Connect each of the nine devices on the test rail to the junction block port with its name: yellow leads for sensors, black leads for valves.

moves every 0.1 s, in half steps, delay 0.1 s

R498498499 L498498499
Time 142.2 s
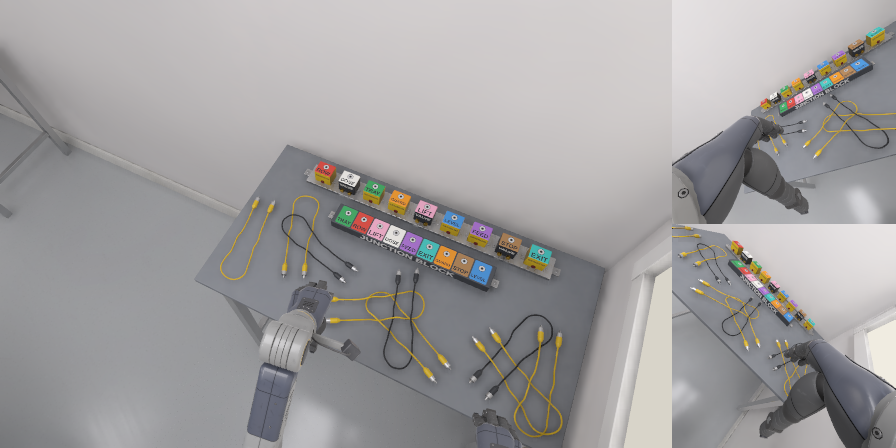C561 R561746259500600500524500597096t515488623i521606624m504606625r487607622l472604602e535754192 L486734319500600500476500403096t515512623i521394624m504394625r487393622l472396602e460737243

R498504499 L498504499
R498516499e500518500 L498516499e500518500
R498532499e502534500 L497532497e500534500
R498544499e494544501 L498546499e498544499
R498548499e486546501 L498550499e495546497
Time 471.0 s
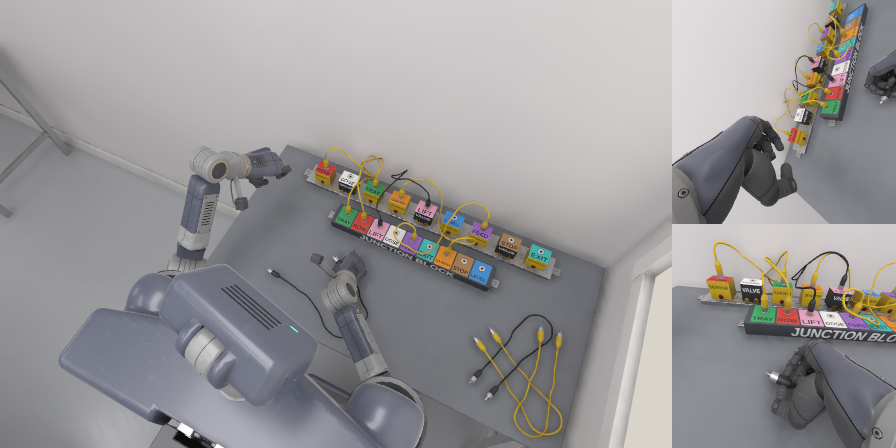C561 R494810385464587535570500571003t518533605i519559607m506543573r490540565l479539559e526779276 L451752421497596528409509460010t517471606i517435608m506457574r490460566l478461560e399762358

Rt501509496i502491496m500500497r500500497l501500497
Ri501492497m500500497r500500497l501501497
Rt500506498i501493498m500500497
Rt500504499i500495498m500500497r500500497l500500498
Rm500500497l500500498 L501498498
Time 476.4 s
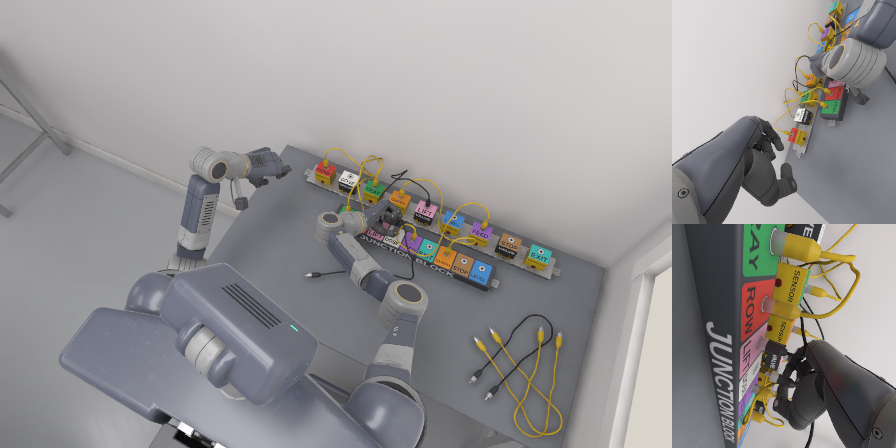C561 R539790405588542477525501597002t518534606i518558608m506545563r490543556l478542550e528745329 L451752421497596528409509460010t517471606i517435608m506457574r490460566l478461560e399762358

R500520494t501512494i502487493
R502514493t501515493i503486492
R504512493t502516491i500483489
Rt504518490i498482488
Rt506520488i503480486
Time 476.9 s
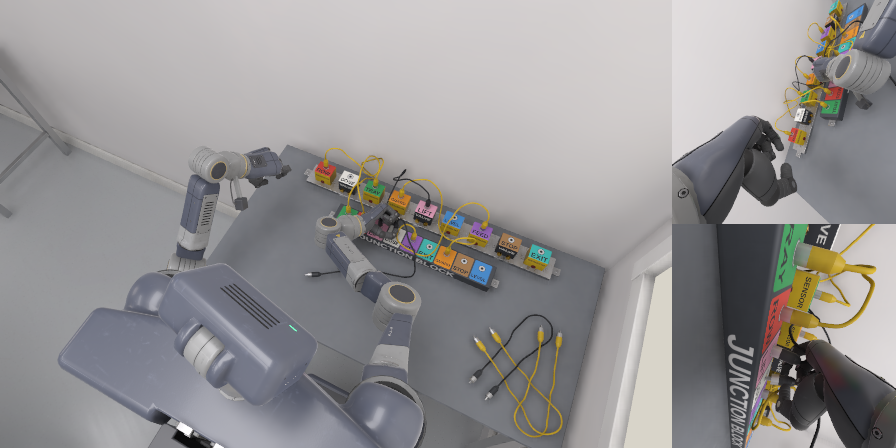C561 R538793405588542477525500597001t514535605i520558608m506545563r490543556l478542550e527746328 L450752420498596528409509460010t517471606i517435608m506457574r490460566l478461560e399762358

Rt506521488i504479486
hold
hold
hold
hold
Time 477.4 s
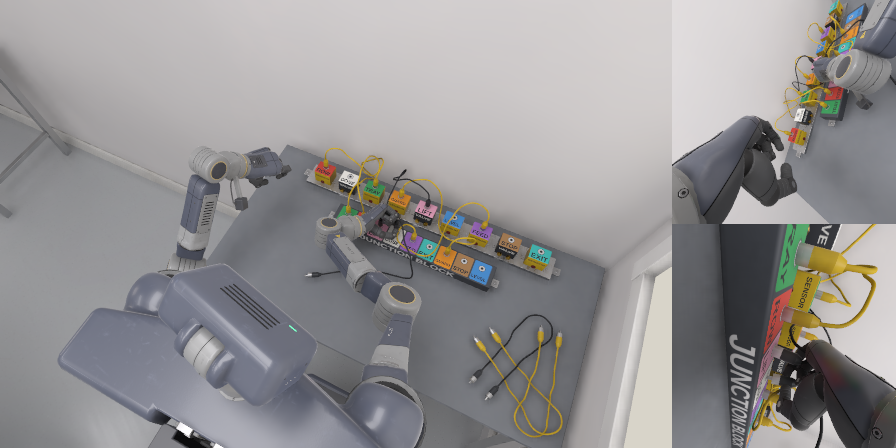C561 R538794405588542477525500597001t514535605i518558608m506545563r490543556l478542550e527746328 L451752421498596528409509460010t517471606i517435608m506457574r490460566l478461560e399762358

R505502497
R506500500 L501498498
R506502500
R504506499
hold
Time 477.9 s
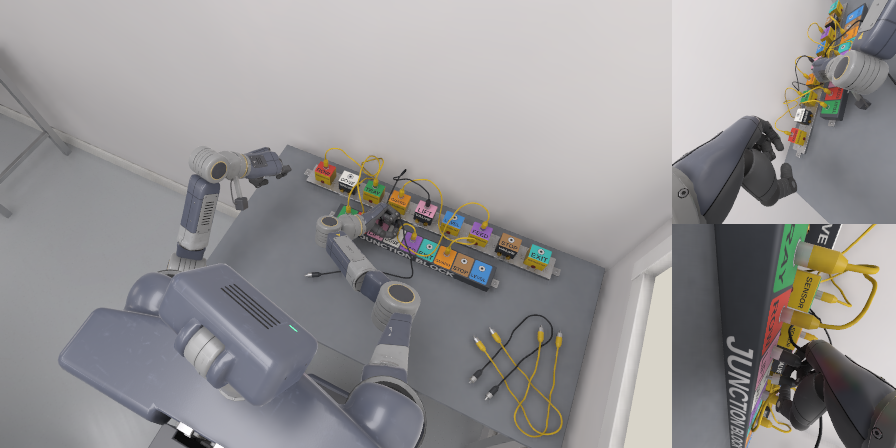C561 R538794406588542477525500597001t514535605i518557608m506545563r490543556l478542550e526745329 L451752421498596528409509460010t517471606i517435608m506457574r490460566l478461560e399762358

hold
hold
R503498495
R503492495t506519489i504481487
R503488497t505518490i504482488
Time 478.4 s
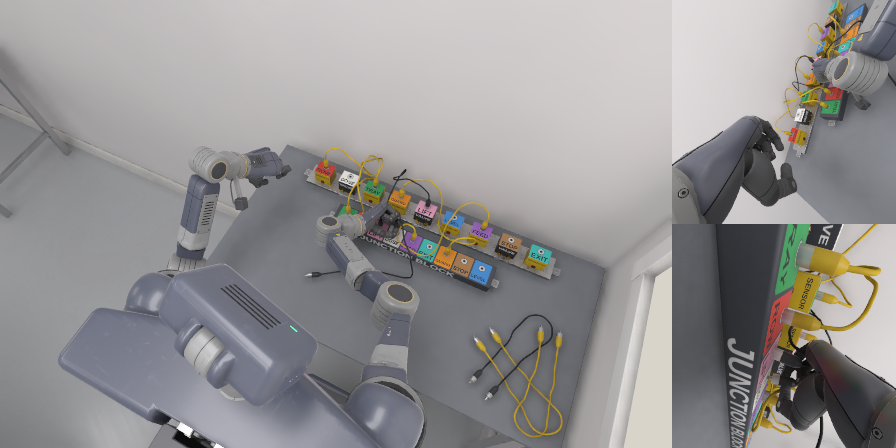C561 R538793406588542477525500597001t514535605i518557608m506545563r490543556l478542550e526745329 L451752421498596528409509460010t517471606i517435608m506457574r490460566l478461560e399762358

R501488498
R501492496t504516492i503484490
R501494496t504511495i502488494m500501499r500500499
Rt503508497i501491496
hold
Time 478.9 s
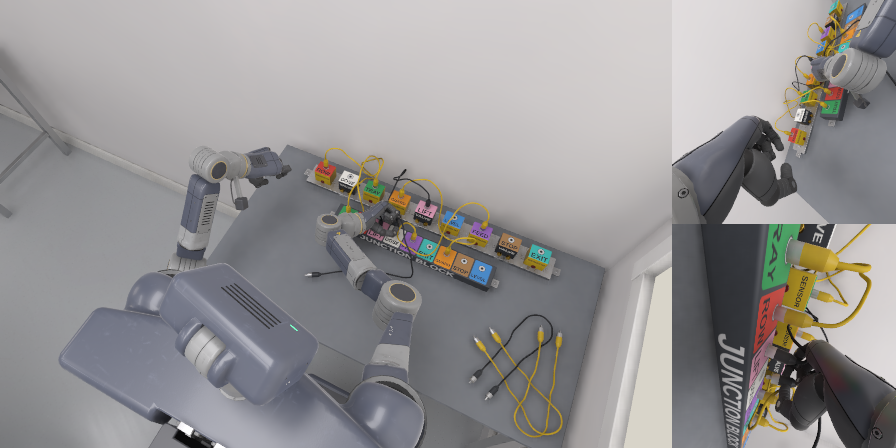C561 R538792406588542477525501597002t515535606i518558609m506545562r490543556l478542550e527745329 L451752421498596528409509460010t517471606i517435608m506457574r490460566l478461560e399762358

hold
hold
hold
R503500495504500501500
R502504493507500502500
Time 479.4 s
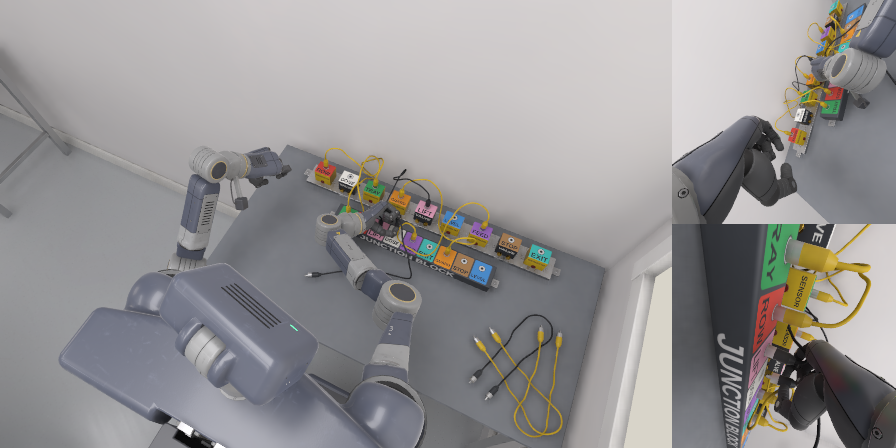C561 R538792406588543477525499597003t516534606i518558609m506546562r490543555l478542550e527745329 L451752421498596528409509460010t517471606i517435608m506457574r490460566l478461560e399762358

R502512493505500503500
R505516495504500501500
R503512495
R503510495t503510496i502489494m500500501
Rt504512495i503488493
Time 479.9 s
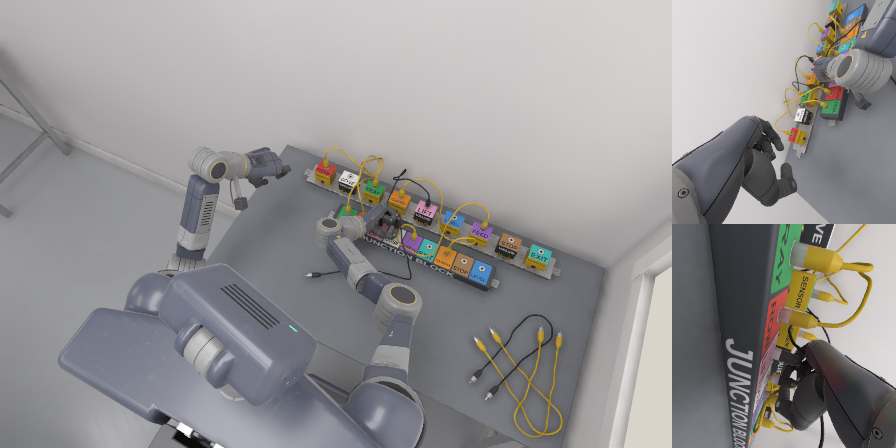C561 R538794406587544479525496597002t515534606i518558609m506546562r490543555l478542550e527746328 L450751420498596528409509460010t517471606i517435608m506457574r490460566l478461560e399762358

Rt504513494i503486491 L504500499498500500500
Rt504515493i502485490
Rt504516492i501483489 L501498498
R504506493t504517491
hold
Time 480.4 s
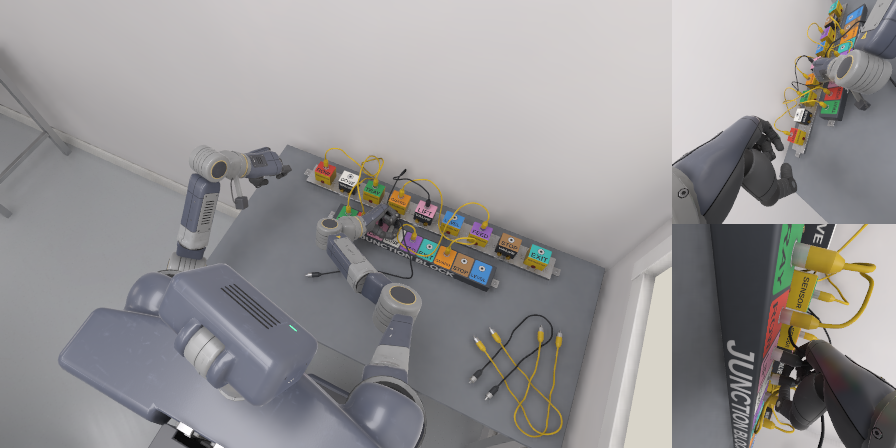C561 R538794406587544479525496597002t514535606i518558609m506546563r490543555l478542550e527746328 L451752420497596527409509460010t517471606i517435608m506457574r490460566l478461560e399762358

hold
hold
R504510491t505519489i504481487r500500501l501500501
R505514488t506524485i505477483
R505520486t507524484i506476481
R504528484
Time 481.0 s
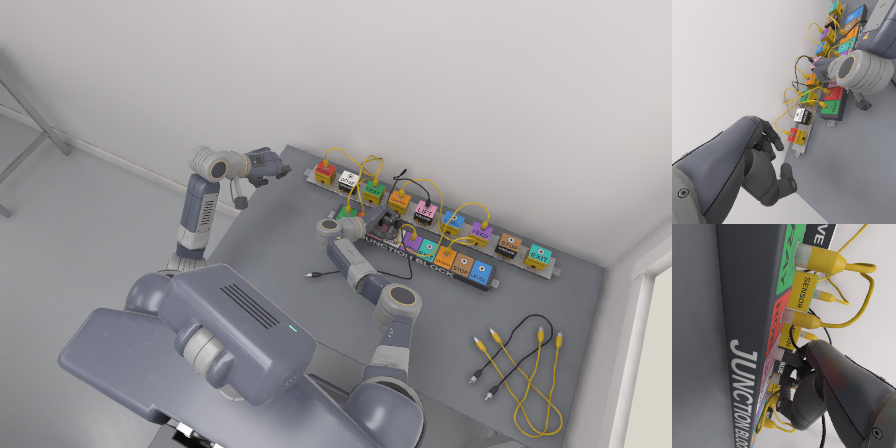C561 R538795405587544479525496597001t514536605i519558608m506546563r490543556l478542551e527747328 L450752420497596527409509460010t517471606i517435608m506457574r490460566l478461560e399762358

R506530484r500500499
R506530484t507524485i506476482
R504528484
hold
hold
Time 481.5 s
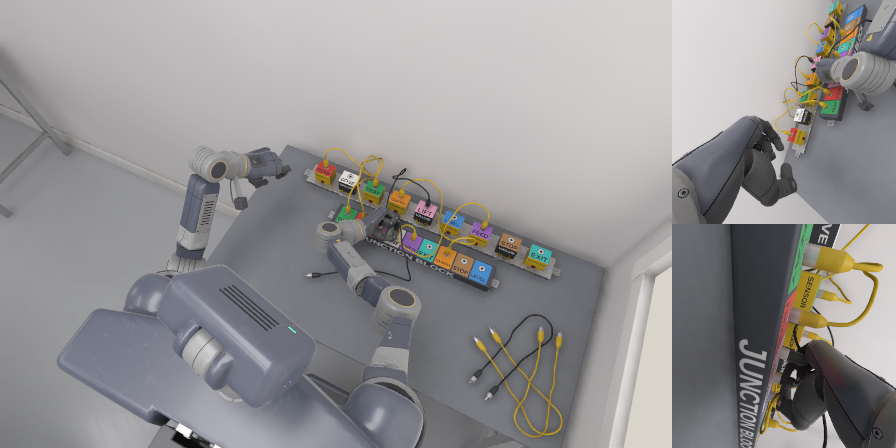C561 R538796405587544480525494597001t514536605i518559608m506546563r490543556l478542551e527748327 L450752420497596527409509460010t517471606i517435608m506457574r490460566l478461560e400762358

R505518488
R505508488e505496503
R506500490
R504496491
R504494491
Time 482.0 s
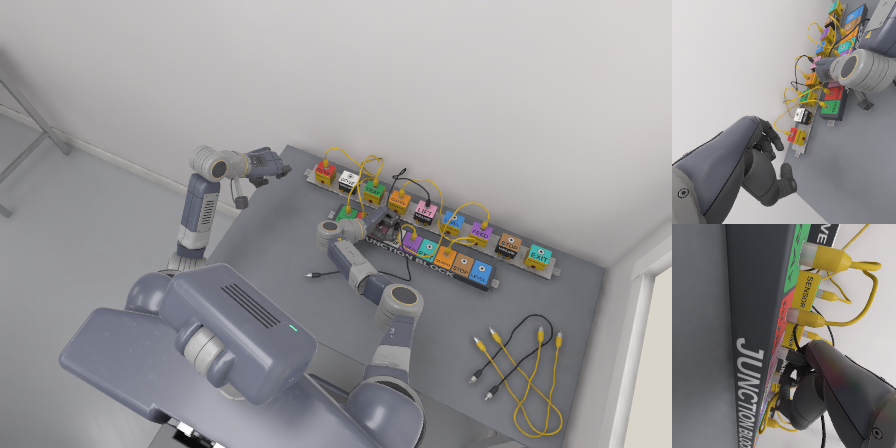C561 R538796405587545479525496597001t516536605i518558608m506546563r490543556l478542551e529747328 L451752421497596527409509460010t517471606i517435608m506457574r490460566l478461560e399762359

hold
R504496493
hold
hold
Rt503522486i505478484m500499501r500500501 L501498496
Rt502511495i503488492m500499504r500498503l501499503
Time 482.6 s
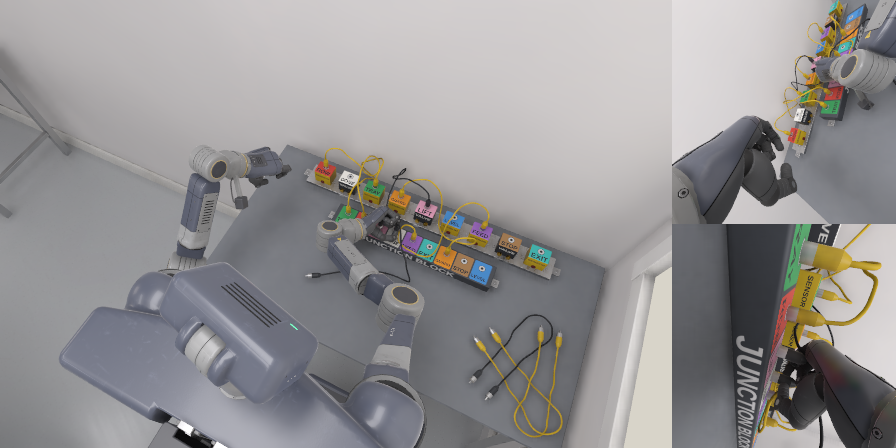C561 R538795404587544479525497597001t517536605i518558608m506545563r490543556l478542551e529746328 L451752421497596527409509460010t517471606i517435608m506457574r490460566l478461560e399762358

Rt501499500i500502498m500500507r500499505l501498507
Rt500493502i498506499m500498508r500498505l500498505
Rt499492502i495506499m500499507
Rt499493501i498505500r500500502l500500502
Rt500498500i499502500r500500502
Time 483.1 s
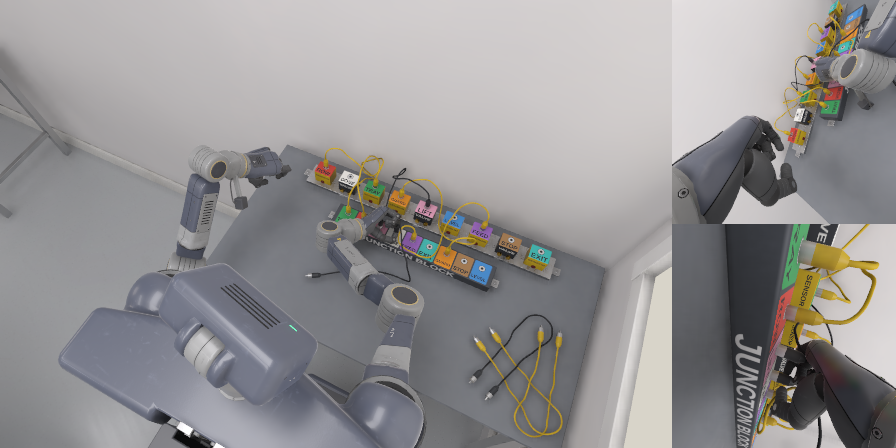C561 R538795404587544479525497597011t517528607i518566608m506543573r490541562l478539557e529746328 L450752420497596527409509460010t517471606i517435608m506457574r490460566l478461560e399762358

Ri499500500m500500501r500500502
R503498497t500501499i500499500m500500501r500500502l500500501
R503496497i500499500r500500502
R497486497
R487472499
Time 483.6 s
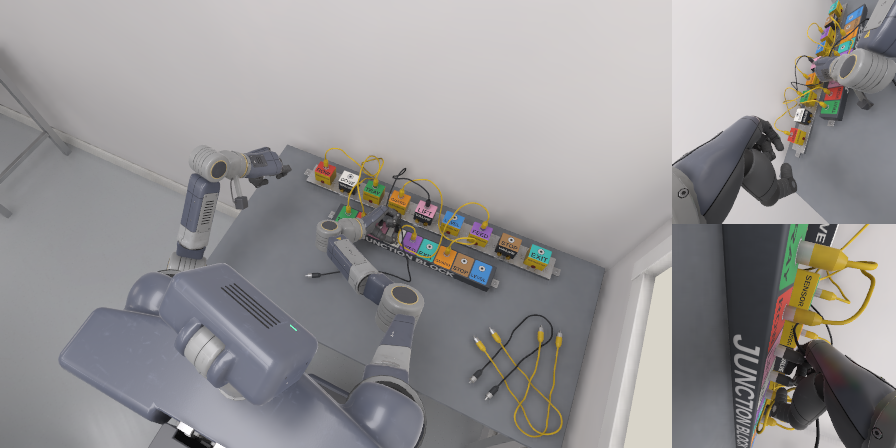C561 R537793404587544478525497597011t517529606i517566608m506543574r490541565l478540559e529746328 L451752421497596527409509460010t517471606i517435608m506457574r490460566l478461560e399762358

R474458502
R460448506
R449440509
R441430513
R443430510501500504500
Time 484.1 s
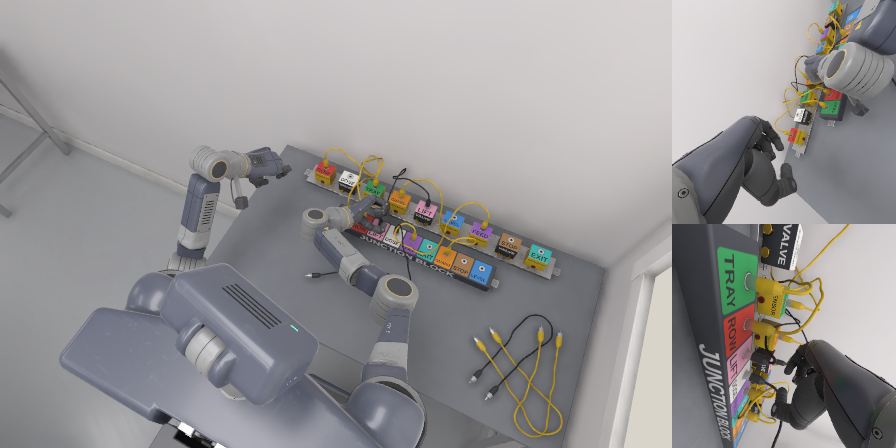C561 R524777407587544479525497597011t517529606i517566608m506543574r490541566l478540559e523740333 L451752421497596527409509460010t517471606i517435608m506457574r490460566l478461560e399762358

R447436503502498508500
R456454490504496516500
R466478480505494528500
R477494473506494533500e541508490
R480500470507494535500
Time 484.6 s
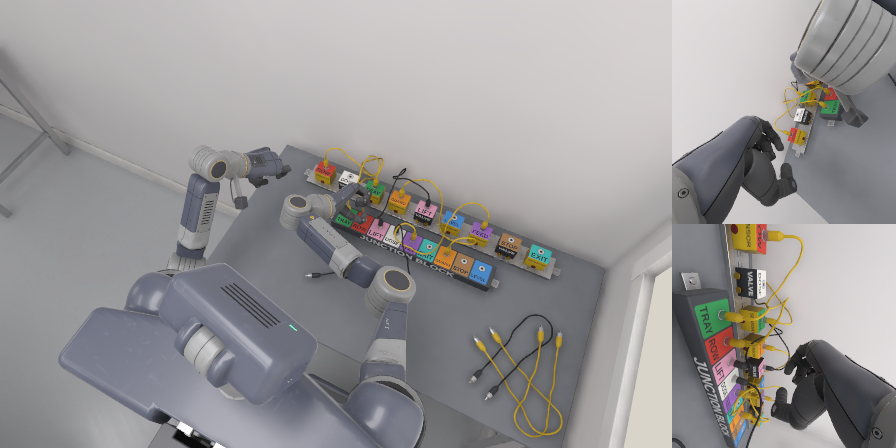C561 R513770404576564485521497598011t517529606i517566608m506543574r490541566l478540559e526737333 L451752421497596527409509460010t517471606i517435608m506457574r490460566l478461560e399762358

R478502468507492537500
R478500468507492537500
R480500470505494536500
R480502470503494536500
R480504470505492538500
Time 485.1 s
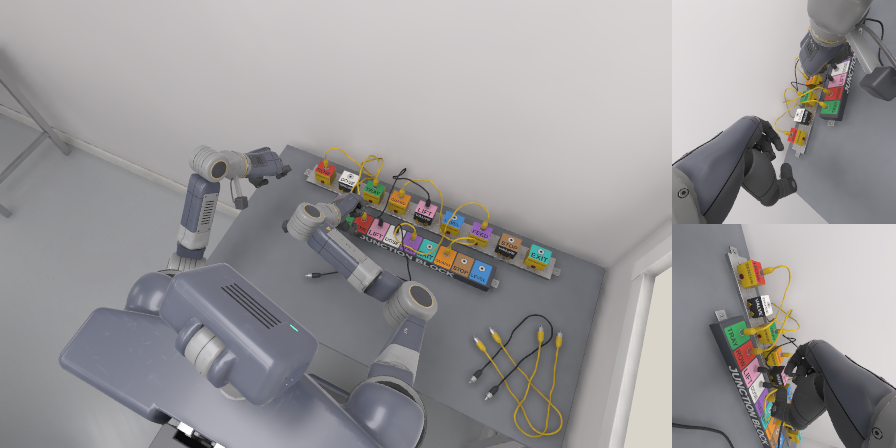C561 R507771397552585493515498599011t517529606i517566608m506543574r490541566l478540559e535745326 L451752421497596527409509460010t517471606i517435608m506457574r490460566l478461560e399762358

R480504470505492538500
R482504469503494536500e525530467
R482504469503494536500e522530466
R480504470501492539500
R480504470501492539500
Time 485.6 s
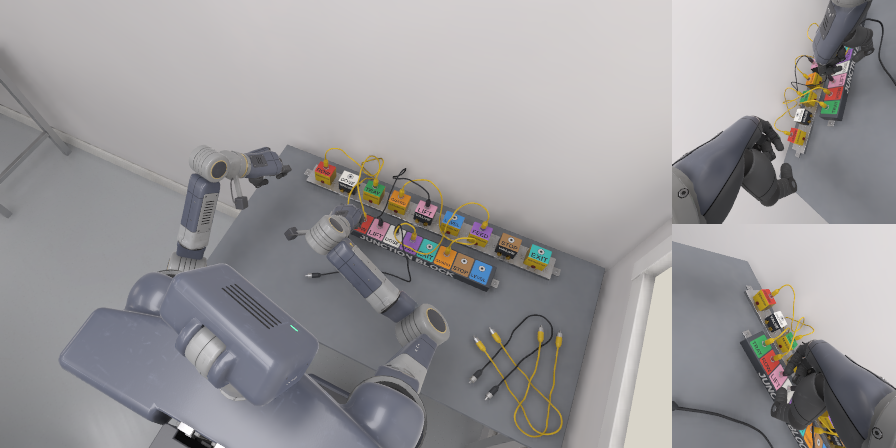C561 R499773390519598500508499600011t517529606i517566608m506543574r490541566l478540559e542755316 L451752421497596527409509460010t517471606i517435608m506457574r490460566l478461560e399762358

R481504472501494537500
R481506472501494537500
R481514472501492537500
R482524469501492537500
R482540469499492537500
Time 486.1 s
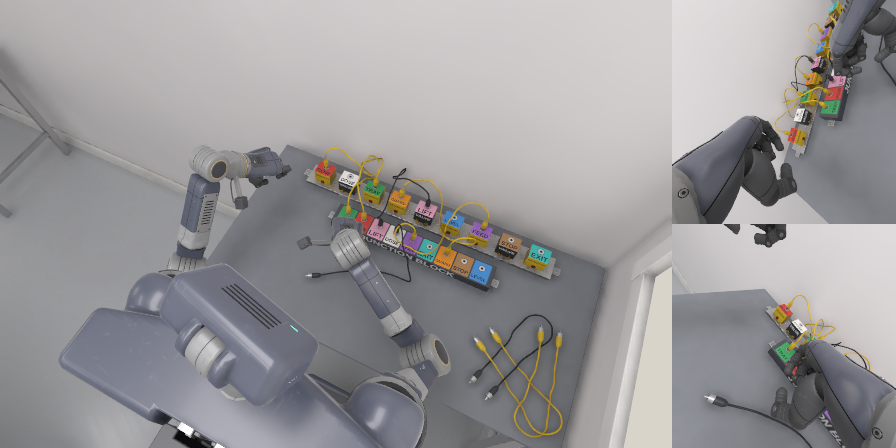C561 R492777383483599501502499600011t517529606i517566608m506543574r490541566l478540559e542766301 L451752421497596527409509460010t517471606i517435608m506457574r490460566l478461560e399762358

R481562472499494537500
R479574474499494537500
R481574474499494535500e470534423
R486558479498496525500
R493534487500498515500
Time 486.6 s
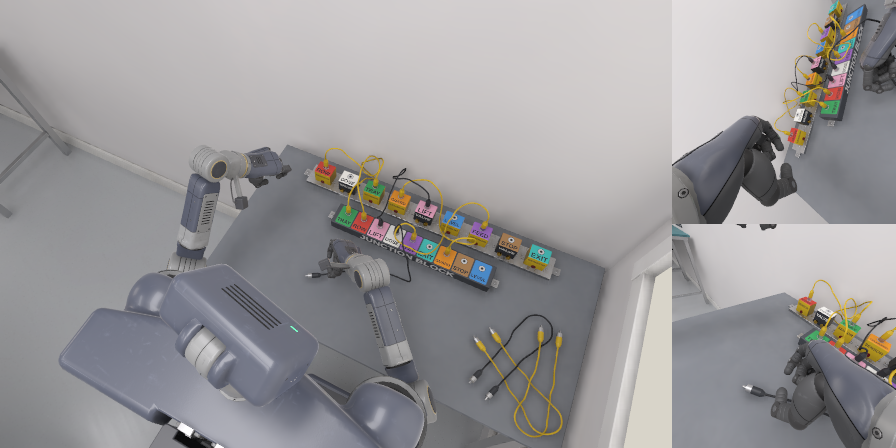C561 R486794376453588498496500600011t517529606i517566608m506543574r490541566l478540559e534777281 L451751420497596527409509460010t517471606i517435608m506457574r490460566l478461560e399762358

R497516495500498506500
hold
R501500498
hold
hold
R491506496
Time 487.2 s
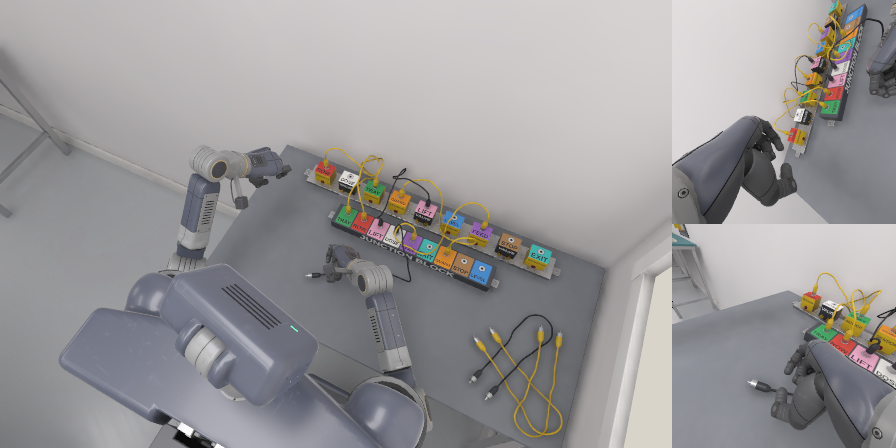C561 R485796376450587497495500600011t517529606i517566608m506543574r490541566l478540559e533777279 L451752421497596527409509460010t517471606i517435608m506457574r490460566l478461560e399762358

R478516495
R464530495
R455538495502500501500
R466542494
R483538496
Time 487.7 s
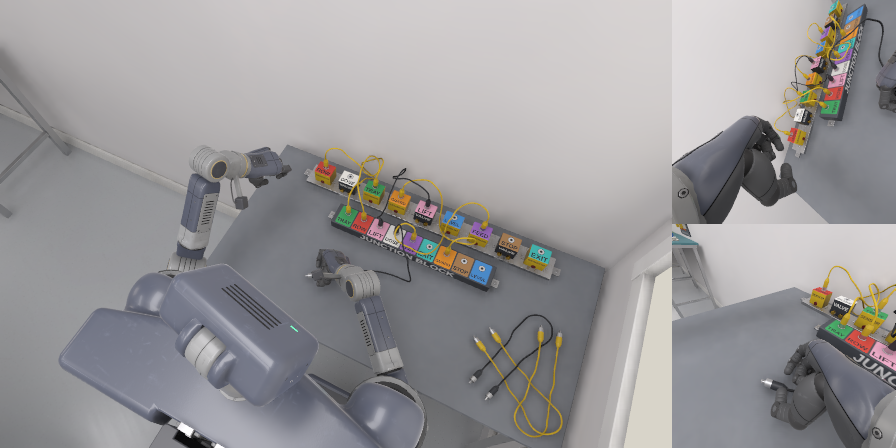C561 R476806375450586498495500600011t517529606i517565608m506543574r490541566l478540559e530778278 L451752421497596527409509460010t517471606i517435608m506457574r490460566l478461560e399762358

R495528497
R500518498
hold
hold
hold
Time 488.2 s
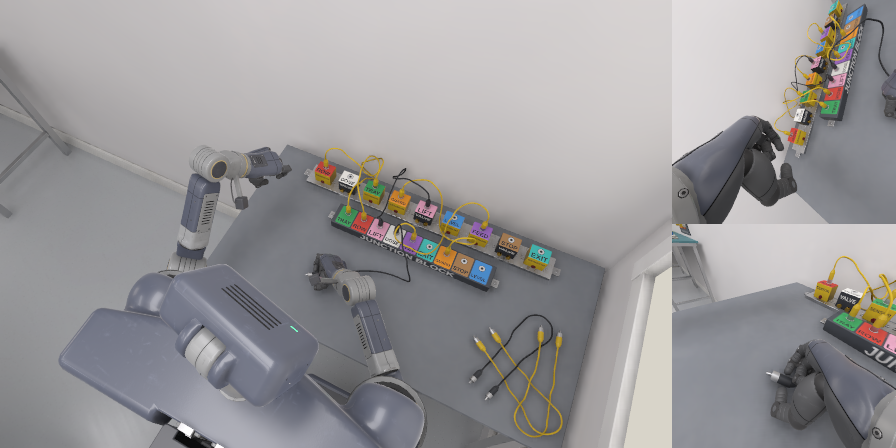C561 R476809375450586498495500600011t517529606i517565608m506543574r490541566l478540559e529779277 L451752420497596527409509460010t517471606i517435608m506457574r490460566l478461560e399762358

hold
Rt500504500i500495500
hold
Rt500504500i501495500
Ri501495500
Rt500502500i500497500
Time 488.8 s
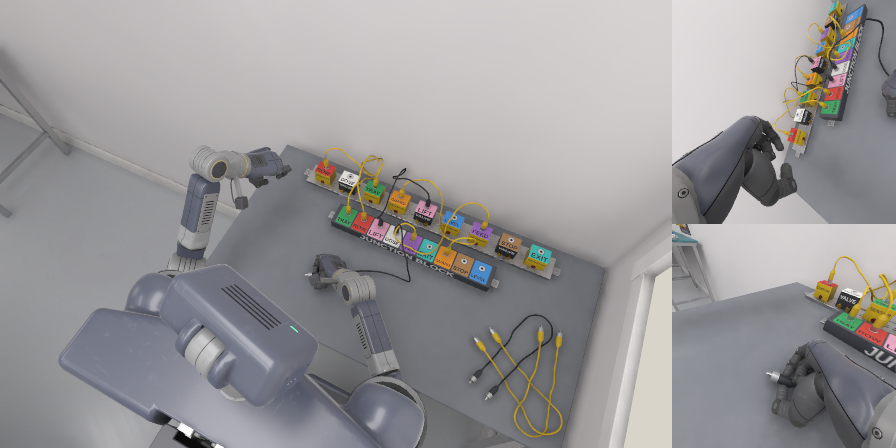C561 R476809375450586498495500600004t517533606i518560608m507543574r490541566l478540559e529779277 L451752420497596527409509460010t517471606i517435608m506457574r490460566l478461560e399762358

Rt500500499i500498498
Rt501505497i501493496m500500498r500500498l501500499
Rt501510494i502489493m500500497r500500497l501500497
Rt501512494i502489493m500500497
Rt501513494i502487493m500500497r500500497l501500498
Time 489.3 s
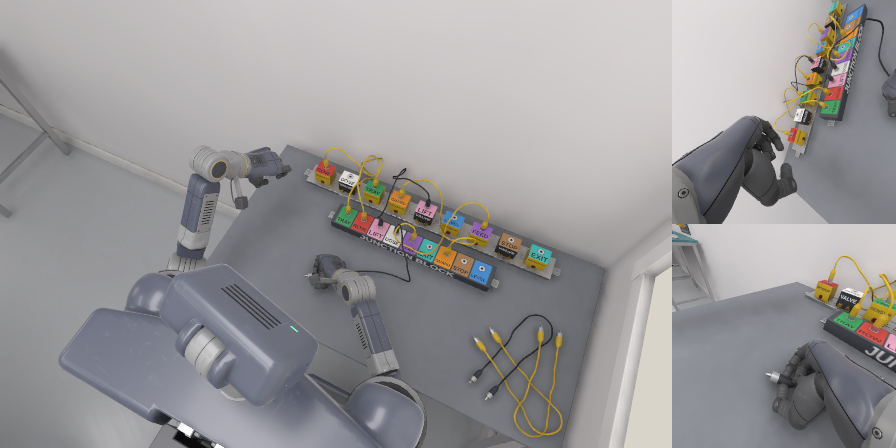C561 R476810375450586498495500600002t518534605i518558607m507543571r490541563l479540557e529779277 L451752421497596527409509460010t517471606i517435608m506457574r490460566l478461560e399762358

R501498498i502487494m500500497r500500497l500500498
Rm500500497l500500498
Rm500500497r500500497l500500498
hold
Rt503513493m500500497r500501497l500501498
hold
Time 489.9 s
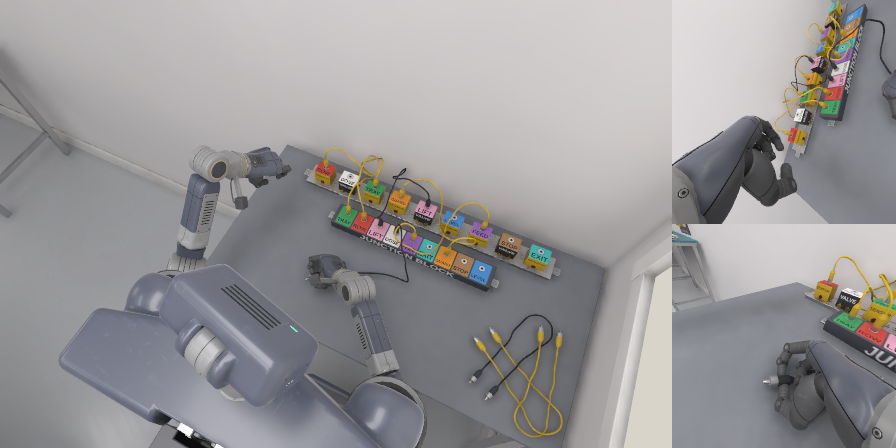C561 R476809375450586498495500600000t516535605i527556607m507543565r490541558l479540553e529779277 L451752420497596527409509460010t517471606i517435608m506457574r490460566l478461560e399762358

hold
R501496498t504519489i494484490m500501498r499501499l500501499
R503488497t505520488i495483489
R506472499t505521488i497481487m500501499l500501499
R508456498500500498500t505521487i502478484r500501499
R510440498500500492500t505521487
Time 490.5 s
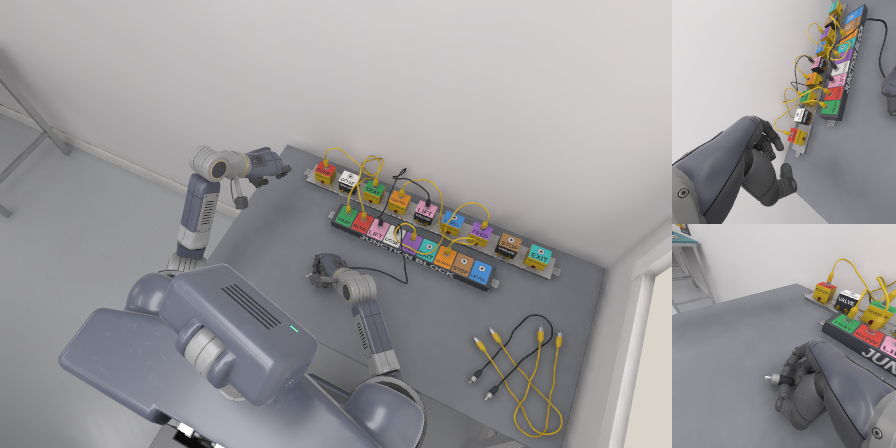C561 R477804375450587498495500600001t515535605i519558608m507545563r490542557l478542551e530778278 L451752421497596527409509460010t517471606i517435608m506457574r490460566l478461560e399762358

R512428499502500485500
R512422499502500475500
R512418497500500469500e537468573
R510420498500500469500e534462580
R510432498501500471500e525462574
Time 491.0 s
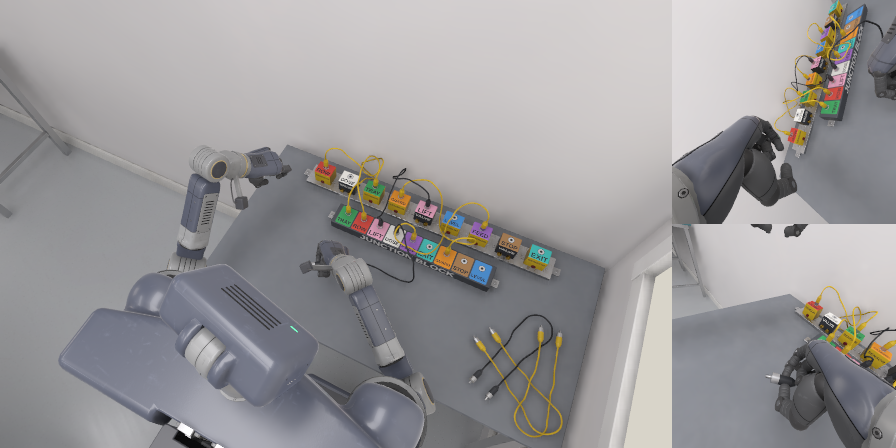C561 R481785375469595499496500600001t516535605i519558608m507545563r490543556l478542551e537772293 L451752421497596527409509460010t517471606i517435608m506457574r490460566l478461560e399762358

R506454499501500479500
R503476497501500489500
hold
hold
hold
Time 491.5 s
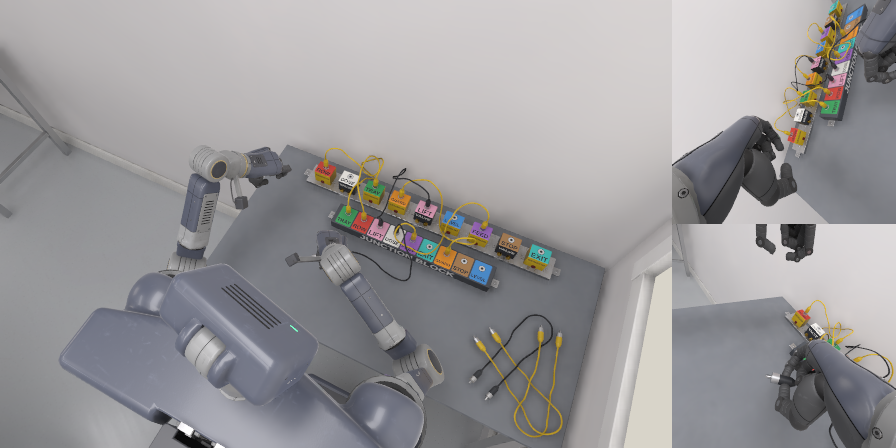C561 R482777375482598500496499600001t516535605i519558608m507545563r490543556l478542551e539768300 L451752420497596527409509460010t517471606i517435608m506457574r490460566l478461560e399762359

hold
hold
hold
B500503500
B500513500
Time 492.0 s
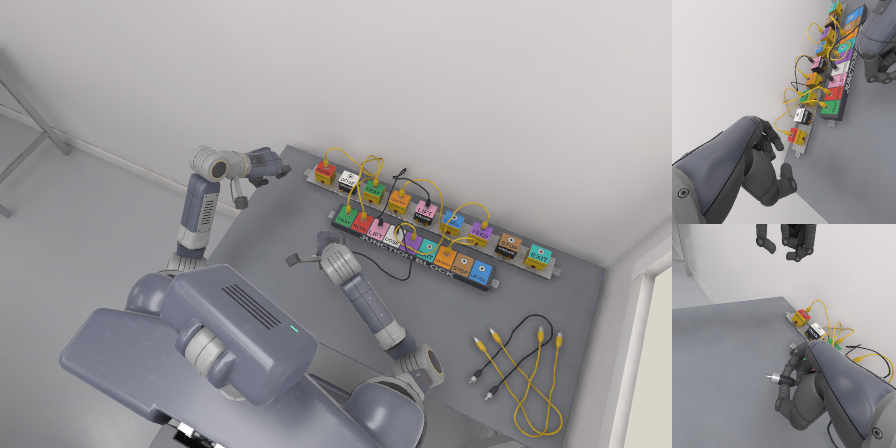C561 R482777375482598500496499600001t516535605i519558608m507545563r490543556l478542551e539768300 L451752421497596527409509460010t517471606i517435608m506457574r490460566l478461560e399762359

R498498499 B500527500
B501540500
B501547500
B500547500
B500541500
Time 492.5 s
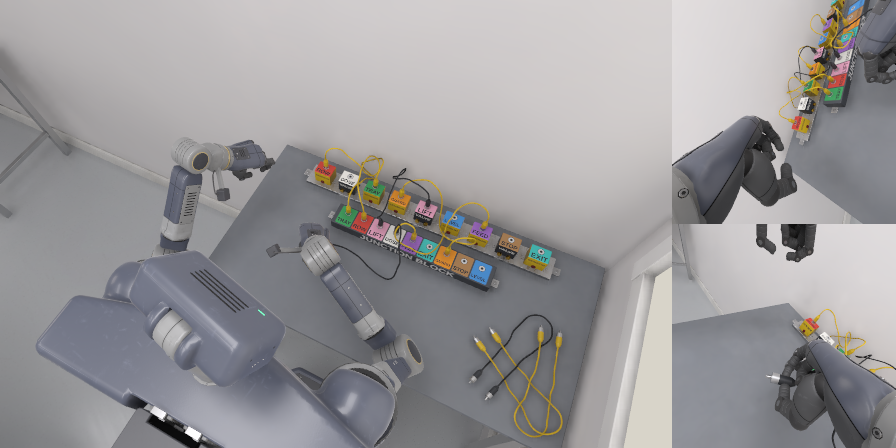C561 R465777384482598500496500600001t516535605i519558608m507545563r490543556l478542551e520768310 L433752429497596527409509459010t517471606i517435608m506457574r490460566l478461560e380762368

B500530500
B500515500
hold
hold
hold
